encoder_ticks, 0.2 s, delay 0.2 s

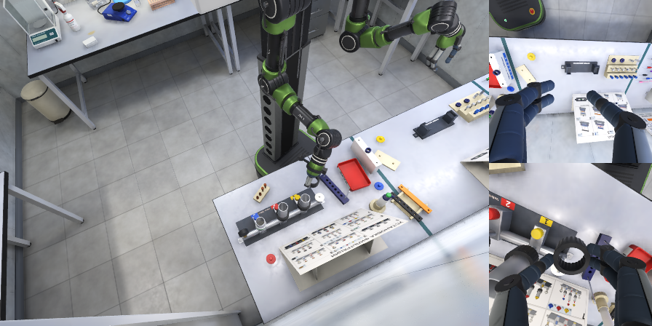R joints 8 -15 106 -38 -77 -107, 381 -328 144, 0 0 -100, -22 98 0, 48, tips 0 -32 145, 12 32 146, -12 33 146. L joints 5 -3 135 -38 -98 -129, 450 323 386, 19 5 -98, 35 93 12, 48, tips 0 33 145, 12 -32 147, -12 -32 146. Torso joints 831. Base. Camera 626 -796 1218, -42 25 -87, 66 74 -10
2138,1880,3251,1618,1167,836,48,0,-32,145,12,32,146,-12,33,146,2102,2016,3580,1618,937,579,48,0,33,145,12,-32,147,-12,-32,146,831,0,0,2048

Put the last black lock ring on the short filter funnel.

2346,1859,3356,1693,1217,609,33,0,-21,143,12,22,144,-12,22,144,2101,2017,3578,1618,937,579,48,0,34,145,12,-32,147,-12,-33,146,831,0,0,2048
